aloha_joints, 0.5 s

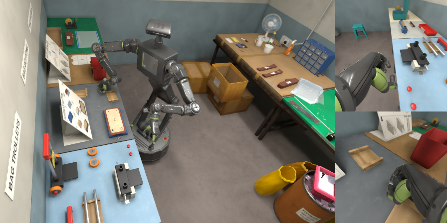R joints 73 51 -128 125 -152 100 19, 343 -328 23, 46 -4 -89, -11 -99 -1, 3, tips 17 33 106, 19 58 108, 6 44 65, -10 41 57, -22 41 53. L joints 23 57 -26 115 16 -86 119, 519 390 174, 56 -16 -82, -27 -96 1, 13, tips 18 -27 106, 17 -67 107, 6 -43 74, -10 -40 66, -21 -39 60. Torso joints 471. Base. Camera 1219 944 1332, -61 -38 -70, -64 76 15
[0.403, 0.992, -0.459, 2.011, 0.281, -1.503, 2.082, 0.14, 0.018, -0.027, 0.106, 0.017, -0.067, 0.107, 0.006, -0.043, 0.074, -0.010, -0.040, 0.066, -0.021, -0.039, 0.060, 1.270, 0.897, -2.229, 2.182, -2.645, 1.742, 0.340, 0.03, 0.017, 0.033, 0.106, 0.019, 0.058, 0.108, 0.006, 0.044, 0.065, -0.010, 0.041, 0.057, -0.022, 0.041, 0.053, 0.471, 0.000, 0.000, 0.000]

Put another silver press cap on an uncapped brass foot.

[0.401, 0.992, -0.460, 2.011, 0.280, -1.501, 2.083, 0.14, 0.018, -0.027, 0.106, 0.017, -0.067, 0.107, 0.006, -0.043, 0.075, -0.010, -0.040, 0.066, -0.021, -0.039, 0.060, 1.340, 0.668, -2.183, 2.187, -2.606, 1.787, 0.218, 0.00, 0.018, 0.039, 0.103, 0.020, 0.050, 0.104, 0.006, 0.044, 0.063, -0.010, 0.042, 0.056, -0.022, 0.042, 0.051, 0.472, 0.000, 0.000, 0.000]
